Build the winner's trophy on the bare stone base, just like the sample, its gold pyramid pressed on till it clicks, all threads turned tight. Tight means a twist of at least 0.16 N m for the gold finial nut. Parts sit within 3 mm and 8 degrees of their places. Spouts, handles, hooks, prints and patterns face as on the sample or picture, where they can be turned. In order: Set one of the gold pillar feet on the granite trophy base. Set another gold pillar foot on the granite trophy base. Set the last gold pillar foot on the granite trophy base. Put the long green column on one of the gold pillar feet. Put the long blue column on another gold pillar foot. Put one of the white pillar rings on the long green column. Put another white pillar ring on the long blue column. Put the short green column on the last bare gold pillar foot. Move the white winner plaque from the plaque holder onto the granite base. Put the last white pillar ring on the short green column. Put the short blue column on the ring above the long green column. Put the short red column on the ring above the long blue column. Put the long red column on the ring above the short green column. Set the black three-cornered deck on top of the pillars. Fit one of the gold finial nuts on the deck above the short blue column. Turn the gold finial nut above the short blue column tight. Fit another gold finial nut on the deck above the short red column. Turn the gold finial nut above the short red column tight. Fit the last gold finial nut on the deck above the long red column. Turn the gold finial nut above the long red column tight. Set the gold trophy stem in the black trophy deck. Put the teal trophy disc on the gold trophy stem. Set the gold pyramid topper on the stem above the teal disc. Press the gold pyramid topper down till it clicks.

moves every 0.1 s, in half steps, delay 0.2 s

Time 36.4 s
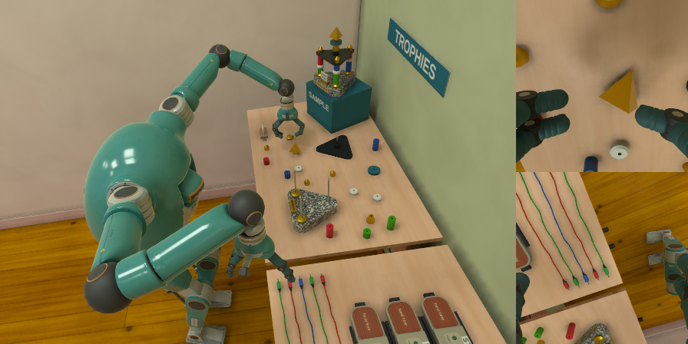C542 R480690372500600500402500522126t500425646i512574647m488574647e413648342 L507746586499600493600500494053t500536633i512465634m488466634e443653602

L496544582508508498500e506516501
L497540560505508498500e514512496
L499532536504504500500
L500520516
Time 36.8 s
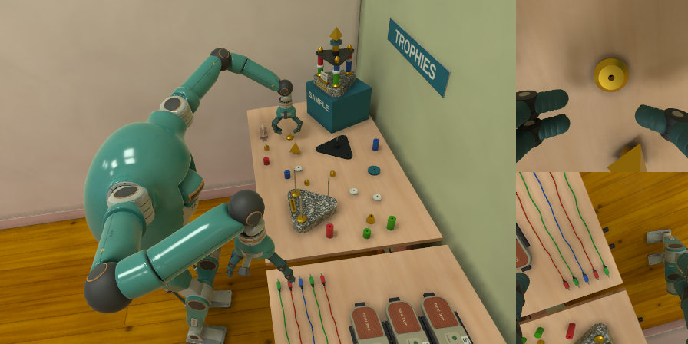C542 R480690372500600500402500522126t500425646i512574647m488574647e413647342 L507755604500600498599500487053t500536633i512465634m488466634e444656602

hold
hold
hold
L509514496t500494496i500505497m500505497
L519530494
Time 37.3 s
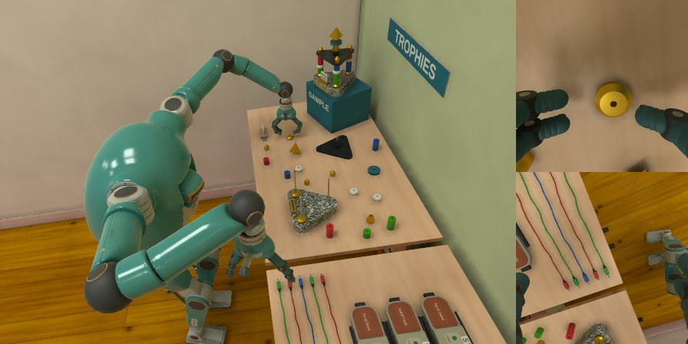C542 R480690372500600500402500522126t500425646i512574647m488574647e413648342 L507758606500600500599500487053t500536633i512465634m488466634e446657602

L516536495500502500500
L505534498i500503499m500504499
L500520500i500506499m500505500
Lt500497500m500505500
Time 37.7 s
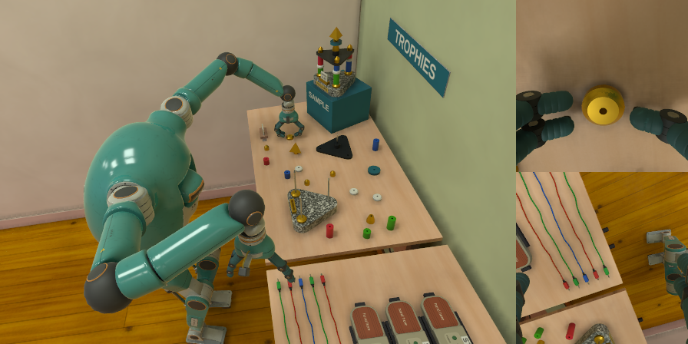C542 R480690372500600500402500522126t500425646i512574647m488574647e413648342 L510764605500600500599500486043t500530629i512470631m488471631e451662599

L500504500t500494500i500505500m500505500
Li500505500m500505500
Li500505500m500505500
Lt500502500i500500501m500500501
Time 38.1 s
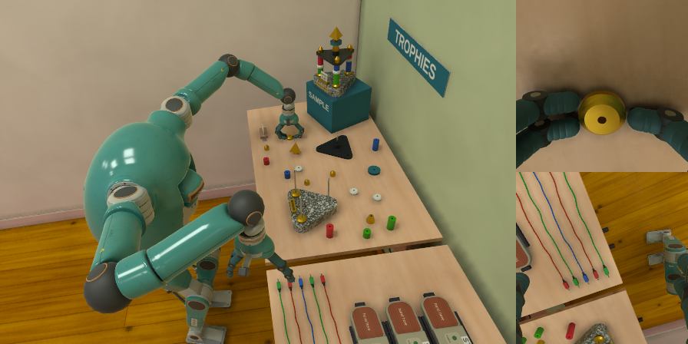C542 R480690372500600500402500522126t500425646i512574647m488574647e413647342 L510765605500600500599500486033t500526629i512476630m488476630e451662599

Lt500499499i500502499m500502499
Lt500495498i500504498m500504498
Lt500492497i500506498m500506498
hold
Lt500491497i500507498m500508498
hold
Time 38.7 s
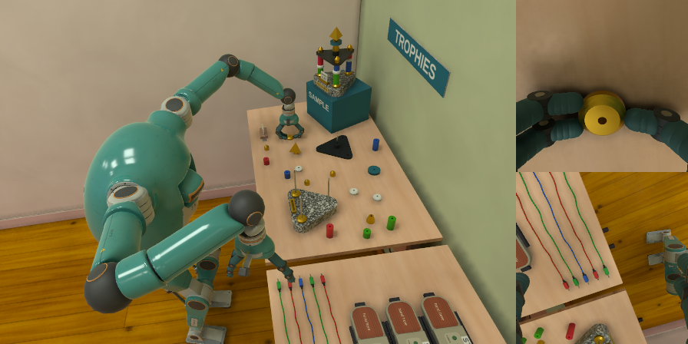C542 R480690372500600500402500522126t500425646i512574647m488574647e413648342 L510765605500600500599500486030t500525628i512478630m488478630e451662599

hold
L497482496
L496462486
L492444461
L485436439
L483434422
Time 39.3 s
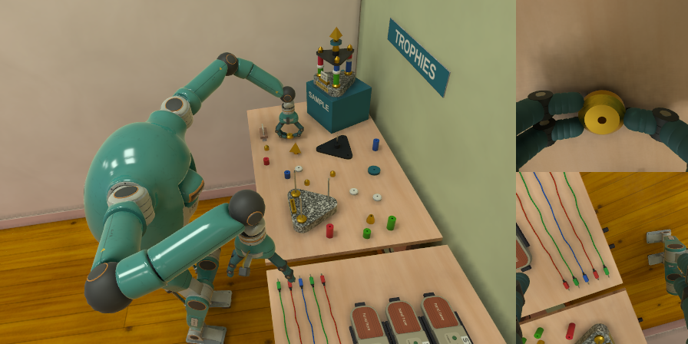C542 R480690372500600500402500522126t500425646i512574647m488574647e413648342 L509760603500600500599500486030t500525629i512478630m488478631e447658601

L483436415500502500500
L480438412
L480440412
L480442412
